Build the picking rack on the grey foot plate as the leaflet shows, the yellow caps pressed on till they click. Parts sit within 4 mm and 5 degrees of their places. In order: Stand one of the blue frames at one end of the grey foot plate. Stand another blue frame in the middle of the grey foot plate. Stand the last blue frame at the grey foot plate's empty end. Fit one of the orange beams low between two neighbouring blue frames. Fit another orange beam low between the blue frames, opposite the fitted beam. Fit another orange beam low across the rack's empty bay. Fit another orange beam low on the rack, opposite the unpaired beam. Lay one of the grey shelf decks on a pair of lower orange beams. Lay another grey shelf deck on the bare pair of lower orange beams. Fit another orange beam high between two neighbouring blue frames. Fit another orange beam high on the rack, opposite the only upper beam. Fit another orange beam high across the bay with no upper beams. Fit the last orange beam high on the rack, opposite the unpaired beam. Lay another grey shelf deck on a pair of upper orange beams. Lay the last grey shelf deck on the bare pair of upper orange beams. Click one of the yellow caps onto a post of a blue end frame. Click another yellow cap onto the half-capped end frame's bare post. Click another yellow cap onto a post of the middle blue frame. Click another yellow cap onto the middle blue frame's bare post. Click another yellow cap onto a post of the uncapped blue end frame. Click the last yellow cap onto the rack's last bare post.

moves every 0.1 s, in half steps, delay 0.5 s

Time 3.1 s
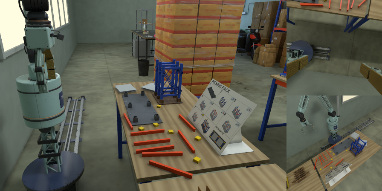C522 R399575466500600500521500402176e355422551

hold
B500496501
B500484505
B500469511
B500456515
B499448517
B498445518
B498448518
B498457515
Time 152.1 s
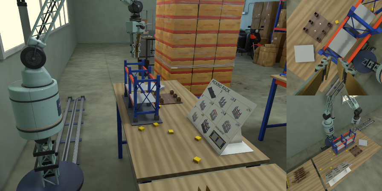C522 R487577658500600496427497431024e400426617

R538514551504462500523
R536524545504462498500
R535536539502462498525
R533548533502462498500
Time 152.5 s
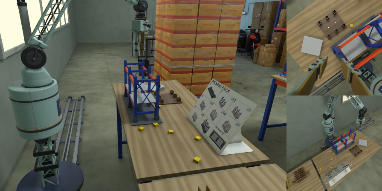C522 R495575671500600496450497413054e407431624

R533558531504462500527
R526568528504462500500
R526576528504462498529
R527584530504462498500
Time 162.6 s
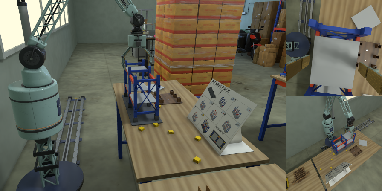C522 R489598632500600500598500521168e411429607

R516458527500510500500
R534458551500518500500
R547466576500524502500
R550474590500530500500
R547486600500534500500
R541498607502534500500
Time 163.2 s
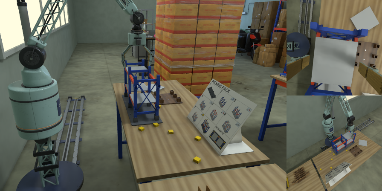C522 R490594633500600500598500520168e409428606

R535520603502532498500
R534544597502530498500
R531566588502528498500
R530580576504524498500
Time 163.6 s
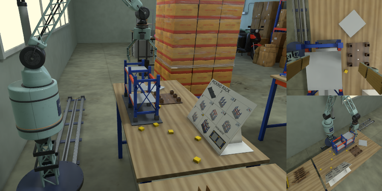C522 R499587649500600499600500500168e411431613

R530588566504520496500
R529592562504518496500
R527596560504518496500
R527598558504518496500
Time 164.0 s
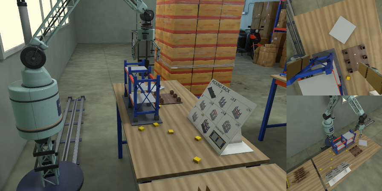C522 R507592670499600498597501476168e419440625

R527596558504516496500
R527596556504516498500
R527596554504516498500
R527594554504516496500
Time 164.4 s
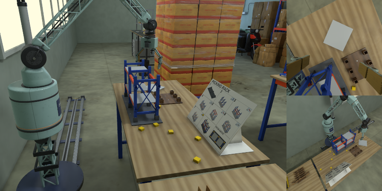C522 R513611684499600498592501461168e430453637

R522586550504514496500
R520574543504512496500
R517560533504510496500
R512546525504508496500
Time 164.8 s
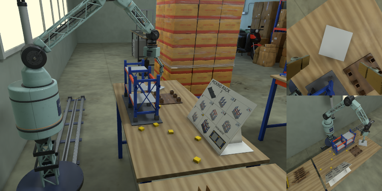C522 R519631695498600498587501450168e440470648

R508532519502506496500
R505518512
R502508506
hold
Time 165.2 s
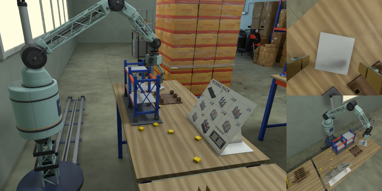C522 R523648705498600499581501442168e448486656

hold
hold
R500512500
R498524500
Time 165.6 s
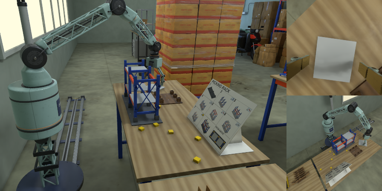C522 R525653709500600499579500439168e450492660

R498532500
R500530500
R500522500
R500516500
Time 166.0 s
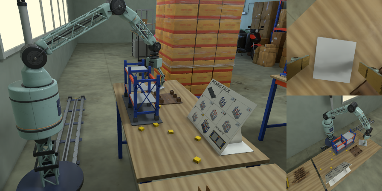C522 R525654709500600500579499439168e450492660

hold
hold
hold
R500500500502500500472
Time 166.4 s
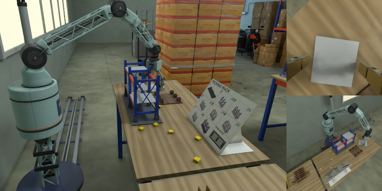C522 R525660709500600499579500439168e451496661

hold
hold
hold
hold
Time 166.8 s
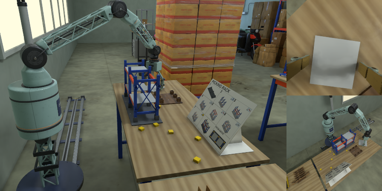C522 R525661709500600500579500439169e452497661

hold
hold
hold
hold
hold
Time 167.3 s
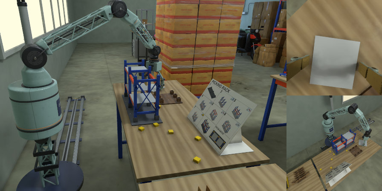C522 R525661709500600500579500439168e452497661

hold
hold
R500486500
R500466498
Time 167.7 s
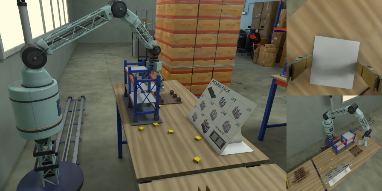C522 R525661709500600500579500439151e452497661

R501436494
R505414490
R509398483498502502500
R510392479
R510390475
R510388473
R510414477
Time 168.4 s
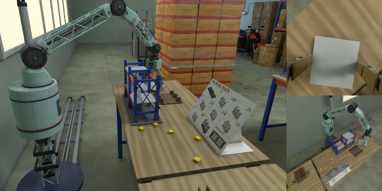C522 R525654708501600501579500439152e450492659

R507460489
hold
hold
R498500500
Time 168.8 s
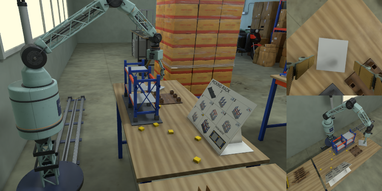C522 R527632704501600501579500438140e444478653

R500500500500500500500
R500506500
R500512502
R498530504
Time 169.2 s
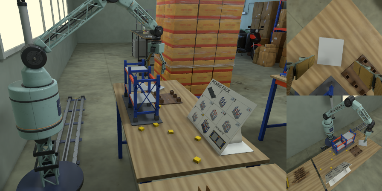C522 R528621701500600500579500438140e442473649

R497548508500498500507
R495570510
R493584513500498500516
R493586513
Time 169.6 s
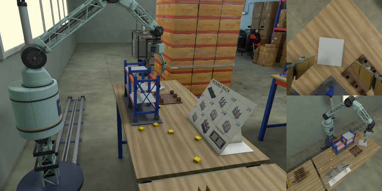C522 R528621701500600500579500438140e442473649

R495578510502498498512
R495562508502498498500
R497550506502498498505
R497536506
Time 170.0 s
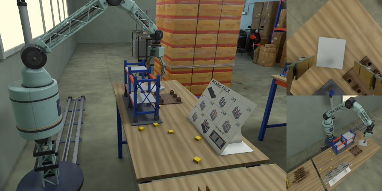C522 R527631703500600500579500439141e445479652

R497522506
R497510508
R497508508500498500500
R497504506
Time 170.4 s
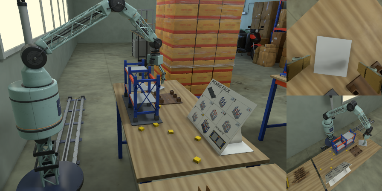C522 R526647705500600500580500440164e449488656

R498500504
hold
hold
hold
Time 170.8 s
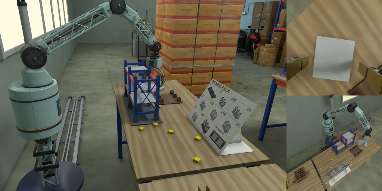C522 R525653706500600500580500440168e450491658

R500510500
R500522500
R500532500
R500530500
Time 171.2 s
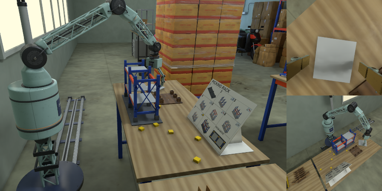C522 R525653707500600500581500441168e450492659

R500522500
R500514500
R500508500
hold
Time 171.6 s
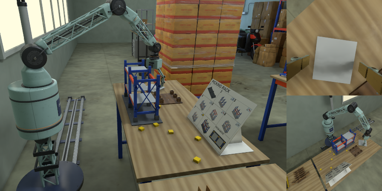C522 R525656707500600500581500441168e451493659

hold
R500498500500500498472
hold
hold
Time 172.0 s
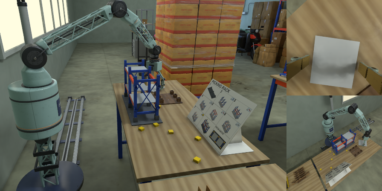C522 R525661707500600500581500441168e452497660

hold
hold
hold
hold
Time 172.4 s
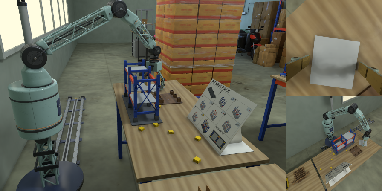C522 R525661707500600500581500441168e452496660

hold
R500486500
R500466498
R501436494
R505414490500502502500
R509398483
R512392479
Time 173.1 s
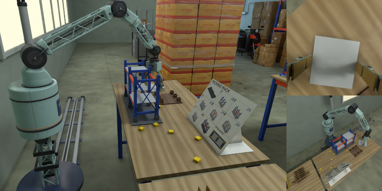C522 R525661707501600500581499441151e452496660

R512388477
R512388475
R512388473
R514388471
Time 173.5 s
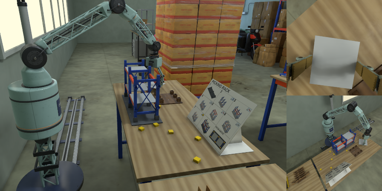C522 R525649706501600500580499441151e449488657

R511390469
R511392467
R511392463
R508394457498498500500
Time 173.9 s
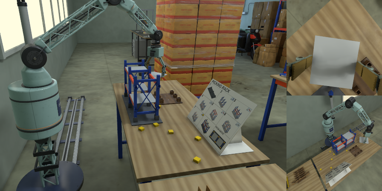C522 R528626702501600501580500440151e443475650

R503398446498496502500
R499406436498494502500
R491424420498490502500
R484444407498486502500
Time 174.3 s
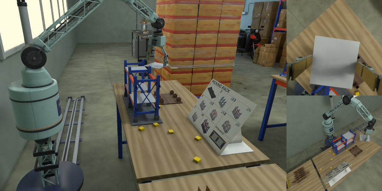C522 R530603695501600501580500440151e438464643

R477466396498482502500
R471486390498480502500
R469498388498480502500
R467502388496478502500
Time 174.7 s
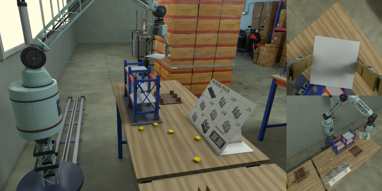C522 R531581684501600501582500443151e432453634

R467502388496478502500
R467498390496478502500
R467492390496478502500
R467490390496476502500
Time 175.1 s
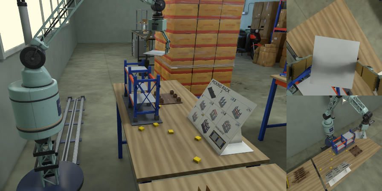C522 R526573663501600501589500454151e425442620

R467488390496476502500
R469486390496478500500
R469484390496478500500
R469486390496476502500
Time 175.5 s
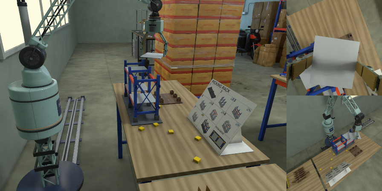C522 R519574640501600502595500469151e418434608

R469496390496474502500
R469508392496474502500
R472530400496476502500
R475552412496478502500
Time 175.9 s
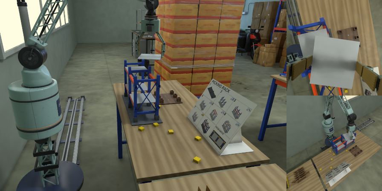C522 R512572616501600502599499487151e411428596

R483570437496484500500
R489574461496488500500
R494566480
R497554490496496500500
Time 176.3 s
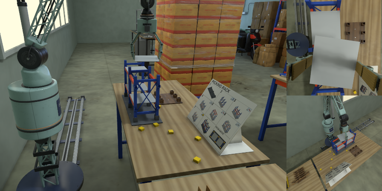C522 R505571593501600502600499506151e405423585

R498534496
R500520500500498498500
R500508500
R500502500
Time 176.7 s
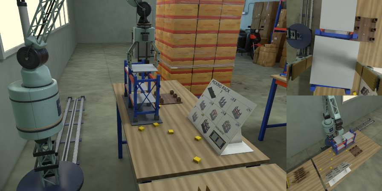C522 R501584579500600502598500519151e409426579

hold
hold
R502508502
R502516502
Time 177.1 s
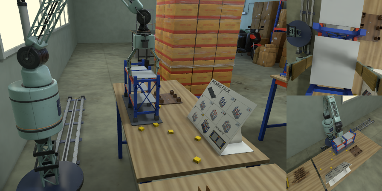C522 R501592578500600500598500521151e413428579

R500520502
R498518500
R500516500
R502512500
R500506500
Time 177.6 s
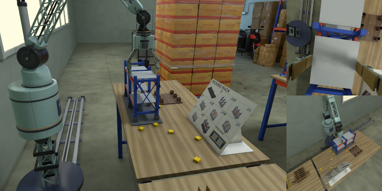C522 R501593578500600500598500521151e414429579

hold
hold
hold
R500502500500500500517
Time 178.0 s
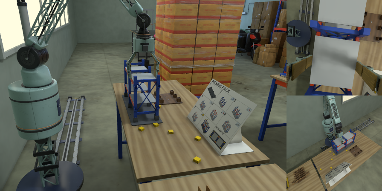C522 R501597578500600500598500521151e416430579

hold
hold
hold
hold
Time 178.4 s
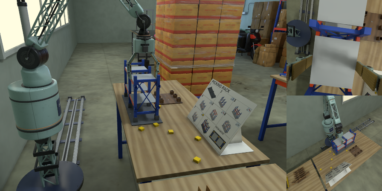C522 R501598578500600500598500521151e417431579

hold
hold
hold
R500484500
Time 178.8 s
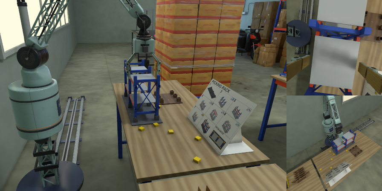C522 R501598578500600500598500521168e417431579

R504468496
R514448479500498500500
R527440460500496500497
R539440439500494500500
R548444424500494500475
R553462415500494500500
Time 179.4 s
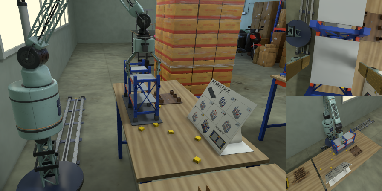C522 R501596578500600500598500521168e416430579

R553482413498496500462
R549510414498496500500
R547534418498498500463
R542558424
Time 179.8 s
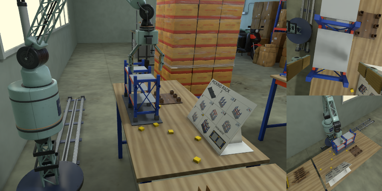C522 R507584568501600500597499524163e413428576

R541574432498502498464
R537588441496504496500
R536594447496506496465
R534600455498508496500
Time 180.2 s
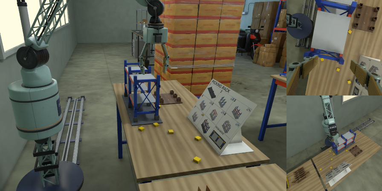C522 R518581551499600501596500528115e418432567

R534602455498508496476
R533604457498508496500
R531602461498508496500
R531602461498508496500
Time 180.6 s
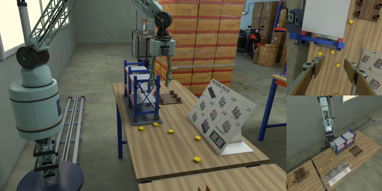C522 R526597537499600501597501526070e431443558

R529600463498506496500
R525592468498506496500
R524580472498506496500
R518564476498506496500
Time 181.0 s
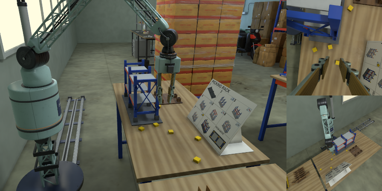C522 R533618528499600501598501520040e445457551

R514550481
R509534487498502496500
R505520494
R502510498
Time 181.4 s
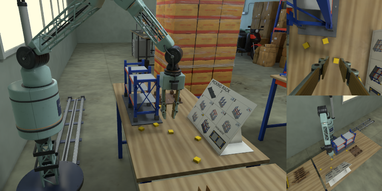C522 R539638521498600501599501515040e456472545

hold
hold
hold
hold
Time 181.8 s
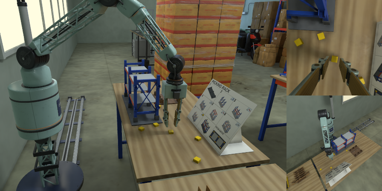C522 R542647518499600501599501513040e461481541

hold
R502500498
hold
hold
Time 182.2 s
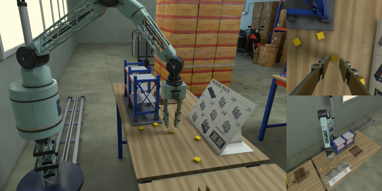C522 R542648517500600500599500513040e461481541

hold
R500514500
R500530500500498500500
R500540502
R500538502
R498530500
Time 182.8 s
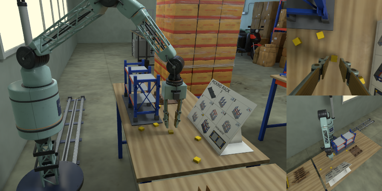C522 R542648517500600500599500513040e461481541

R500522500
hold
hold
hold
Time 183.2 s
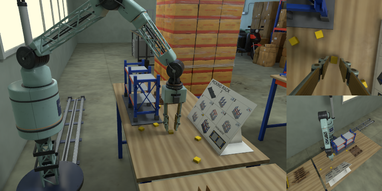C522 R542654517500600500599500514040e463484541

R500500500500500500475
hold
hold
hold
